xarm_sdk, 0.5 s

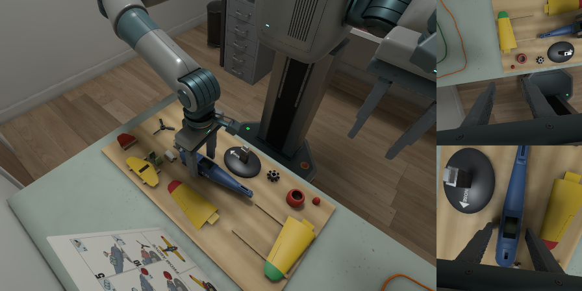R 561 58 838, 0 0 -100, 100 10 0, 66. L 454 368 1105, 0 0 -100, 0 -100 0, 54. Base. Camera 833 349 1427, -47 -40 -79, -67 74 2
right.set_servo_cartesian([561.1, 58.0, 838.4, 179.9, -0.1, 95.7])
right.set_gripper_position(437)
left.set_servo_cartesian([453.8, 367.8, 1105.3, 179.8, 0.3, 0.0])
left.set_gripper_position(360)
base.move(0.0, 0.0, 0.0)

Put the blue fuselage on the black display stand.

right.set_servo_cartesian([561.3, 57.9, 837.9, 180.0, 0.0, 95.7])
right.set_gripper_position(209)
left.set_servo_cartesian([453.8, 367.7, 1105.3, 179.9, 0.2, 0.0])
base.move(0.1, 0.0, 0.0)
